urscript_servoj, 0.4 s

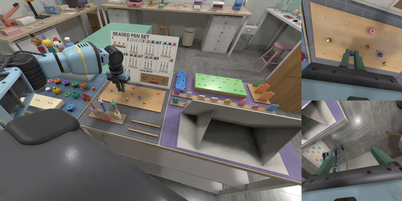R joints 25 116 19 103 120 -99 20, 390 -467 352, 0 0 -100, 0 -100 0, 110. L joints 105 60 -88 82 85 -81 37, 541 441 43, -1 0 -100, 27 -96 0, 15. Torso joints 402. Base. Head 30 48. Camera 184 39 515, 58 33 -74, 50 -87 0
servoj([0.4386, 2.0250, 0.3347, 1.7960, 2.0861, -1.7294, 0.3526]) # right
rq_move(0) # right
servoj([1.8303, 1.0521, -1.5376, 1.4311, 1.4887, -1.4156, 0.6542]) # left
rq_move(220) # left
set_torso([0.402])
set_base([0.000, 0.000, 0.0000])
set_head([0.5213, 0.8390])

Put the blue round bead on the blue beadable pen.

servoj([1.9217, 1.2062, -1.4628, 1.7046, 1.5316, -1.5817, 0.7670]) # left
rq_move(226) # left
set_base([0.000, 0.000, 0.0001])
set_head([0.5188, 0.8386])
